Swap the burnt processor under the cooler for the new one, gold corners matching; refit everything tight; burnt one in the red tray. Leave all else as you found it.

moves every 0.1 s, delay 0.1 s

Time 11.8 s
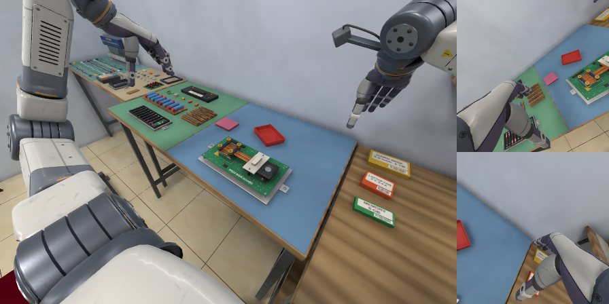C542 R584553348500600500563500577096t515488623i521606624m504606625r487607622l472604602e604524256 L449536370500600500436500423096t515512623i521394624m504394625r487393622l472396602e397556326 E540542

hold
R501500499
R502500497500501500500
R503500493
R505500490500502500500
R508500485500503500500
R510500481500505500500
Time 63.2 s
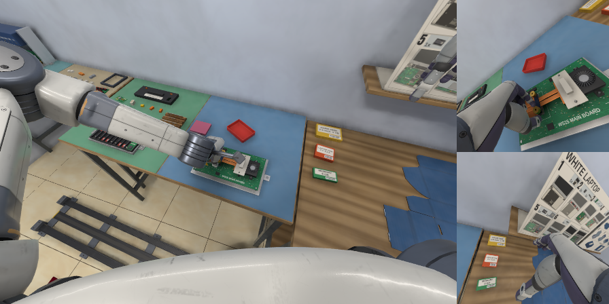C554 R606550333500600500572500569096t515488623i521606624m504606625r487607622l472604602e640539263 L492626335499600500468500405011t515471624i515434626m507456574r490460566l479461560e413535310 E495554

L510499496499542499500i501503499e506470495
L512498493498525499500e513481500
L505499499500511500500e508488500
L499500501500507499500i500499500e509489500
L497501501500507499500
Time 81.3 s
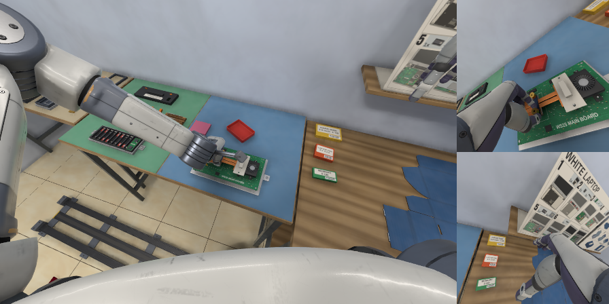C554 R606550333500600500572500569096t515488623i521606624m504606625r487607622l472604602e640539263 L492626335500600500491500400003t516467624i516441626m507455563r490457556l478459551e423525311 E495554

L500500499500436500500e537533514
L501500499500435501500e542526510
L501500499500435501500
L501500500500436500500t499491497m500500499e529526505
L500500500499451500500t500496499i501505498
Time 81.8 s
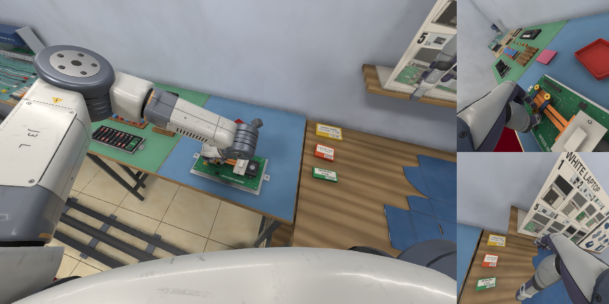C554 R605549333500600500572500569096t515488623i521606624m504606625r487607622l472604602e639539264 L492625334500600500584500446003t517466624i516441626m507455563r490457556l478459551e438542317 E495554

L500500499500474500500t500501500i500500499m500500501
L500500499500492500500t501502500i500498500m500500501
Lt501504500i500496500
Li499497500
Lt500501500
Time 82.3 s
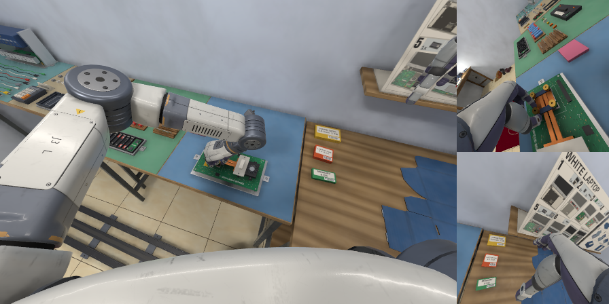C554 R606552333500600500573500569096t515488623i521606624m504606625r487607622l472604602e640540263 L492628334500600500598500478009t517470624i516438625m507455564r490457556l478459551e443549318 E495554

Lt499500500i499498500m500500502r500500503l500501501
Lm500502506r500502506l501502505
Lt499500500m499501504r500501503l501501504
Lt499500500m499501506r500502505l501501506
Lm500500505
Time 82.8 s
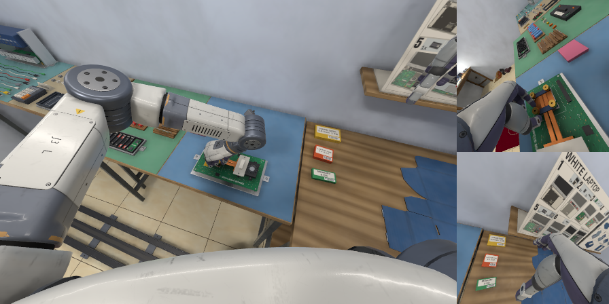C554 R606552333500600500573500569096t515488623i521606624m504606625r487607622l472604602e640540263 L492628334500600500597500478010t516471624i515435625m506456568r490458561l479460555e443549318 E495554

L500500500500506500500m500500505r500502503l500500504
L500500500500527500500r500500502l500500502
L500500500500550500500r500500502e483479498
L500500500500563500500e471481496
L500500500500565500500
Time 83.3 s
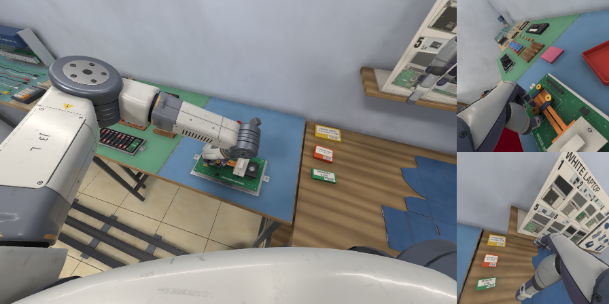C554 R606552333500600500572500569096t515488623i521606624m504606625r487607622l472604602e640540263 L492628334500600500578500438010t516471624i515435625m506456574r490460566l479461560e439545318 E495554

L500500500500565500500e457480491
L500499500501566500500e455475487
L500499499500565499500e454476483
L500501499500565499500e456479481
L500499500500563499500
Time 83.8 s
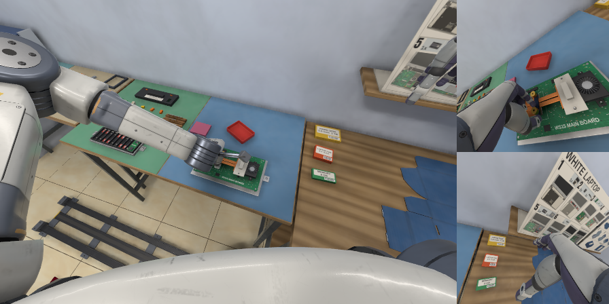C554 R606552333500600500572500569096t515488623i521606624m504606625r487607622l472604602e640540263 L493628334499600500479499402010t515471624i515435625m506456574r490460566l479461560e420535313 E495554

L499500501500559499500e488471487
L499499502500543499500
L500499502500525499500
L501499501500512499500
L500499501500509500500
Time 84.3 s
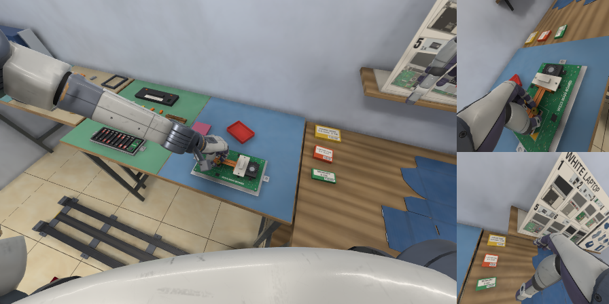C554 R606552333500600500573500569096t515488623i521606624m504606625r487607622l472604602e640540263 L492628334500600500418500442010t515471624i515435625m506456574r490460566l479461560e413524307 E495554

L499500501500509500500
L500500501500509500500
L501501500500509500500
L501500500500509500500
L500500500500510500500
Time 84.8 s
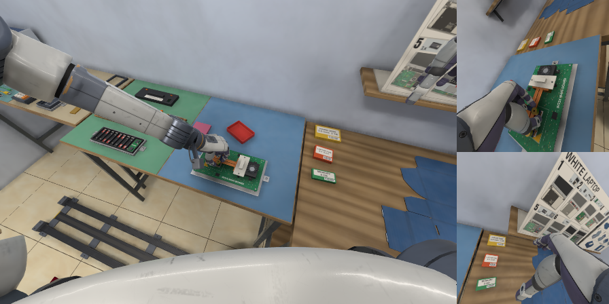C554 R606552333500600500573500569096t515488623i521606624m504606625r487607622l472604602e640540263 L493628334500600500410500456010t515471624i515435625m506456574r490460566l479461560e417520307 E495554

L500499501500510500500
L500500500500509500500
L500500500500509500500e505498500
L499501499500509500500
L499500500499516500500e500504502
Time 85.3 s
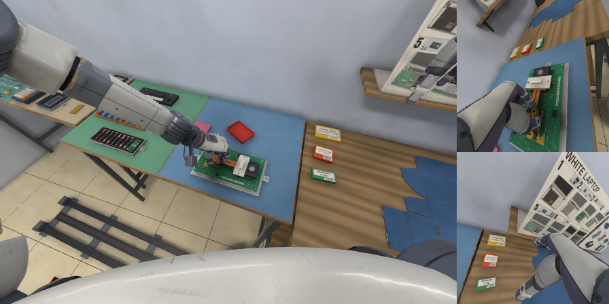C554 R606552333500600500573500569096t515488623i521606624m504606625r487607622l472604602e640540263 L493628334500600501405501470010t515471624i515435625m506456574r490460566l479461560e422516307 E495554

L500499500500535500500e502512506
L501500500500554500500e499526510
L500501499500564500500e496545514
L498501501500566501500e499554515
L498501501500566501500e509559515
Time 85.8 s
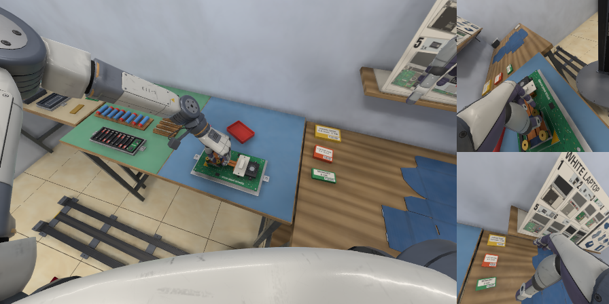C554 R606552333500600500573500569096t515488623i521606624m504606625r487607622l472604602e640540263 L493627334501600500410501544010t515471624i515435625m506456574r490460566l479461560e421525311 E495554

L499501501500565501500e523555514
L500501500500566500500
L501500500500566500500
L502499499500566500500
L502499498499567501500e541507503
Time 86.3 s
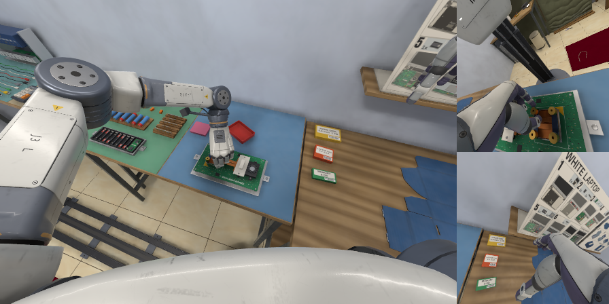C554 R606551333500600500573500569096t515488623i521606624m504606625r487607622l472604602e640540263 L492628335500600501499499600010t515471624i515435625m506456574r490460566l479461560e433546317 E495554

Re500500500 L501500498499567501500e526519501
L501501499499559500500t500496500i501505500e512528500
L501500499500536500500
L501500499500515500500i500505500
L501500499t499502500i500505500
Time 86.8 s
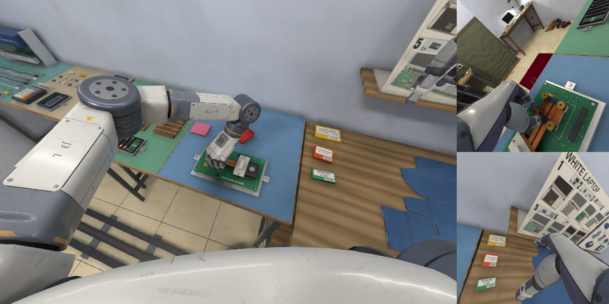C554 R606552333500600500572500569096t515488623i521606624m504606625r487607622l472604602e640540263 L492628334500600500576500565006t516469624i516439625m506456574r490460566l479461560e445554318 E495554

Li500505500
Lt499498500i500502500
Lt500493499i501506498m500500499r500500499l500500499
Lt501490497i502509496m500500497r500500497l501500497
Lt501492498i501508497
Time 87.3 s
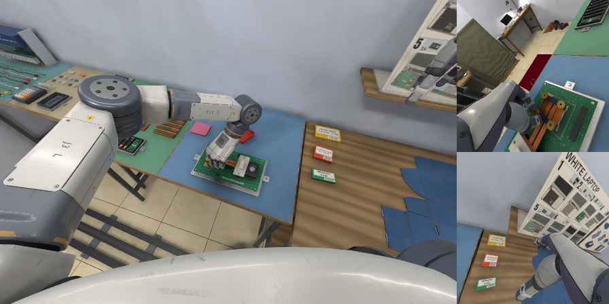C554 R606552333500600500572500569096t515488623i521606624m504606625r487607622l472604602e640540263 L492628334500600500577500564004t515469624i516442626m506456573r490460565l479461559e445554318 E495554

Lt500496499i500504498m500500497r500500497l501500497e506487501
Lm500500497r500500497e513472500
Lm500500497l500500498e517463498
Lm500500497r500499498l500499498e520463496
L501500500e523466494
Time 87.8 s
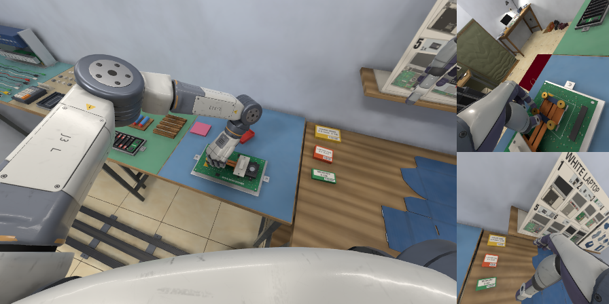C554 R606552333500600500573500569096t515488623i521606624m504606625r487607622l472604602e640540263 L492628334500600500577500564004t515469624i516442625m506456568r491460561l479461555e449545318 E495554

L501499500e525470493
Le527472491
Lt501494498i501506498m500500499r499499499e529474489
L501499500500493500500m500500498r499499498l500499499e519483492
L501500500500471500500e485510505
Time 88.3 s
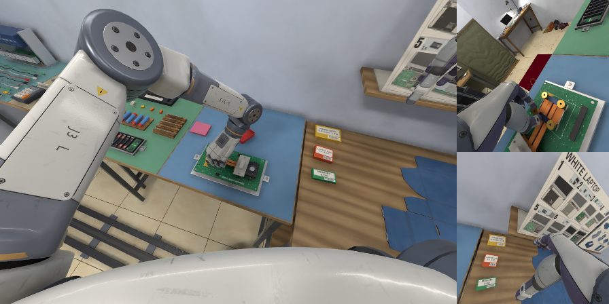C554 R606552333500600500573500569096t515488623i521606624m504606625r487607622l472604602e640540263 L492628334500600500576500565004t515468624i516442625m506456567r490459559l479460554e462530314 E495554

L501500500500448499500t500497500i501505499e449534515
L498501501500436499500t499498500m500500501e433540514
L498500501500435500500r500500501
L499500500500434500500t500496499i500507498
L500500500500435500500t502494499i501508498
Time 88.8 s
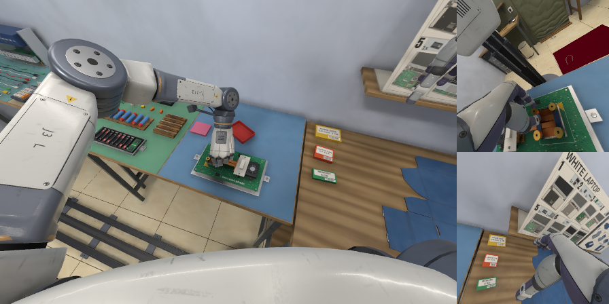C554 R606551333500600500572500569096t515488623i521606624m504606625r487607622l472604602e640540263 L493628334500600500497500600004t514468624i516441626m507456566r490458559l478459553e443540317 E495554

L500500500500435499500t502493498i501509497m500500499r500499499
L500500501500435499500t502492498m500499498r500499498l500500499
L499500501500433500500t502491497i501510496m500500497r500499498l500500498
L499500500500434500500t503490497m500500498r500499498e472466483
L500499500501434500500
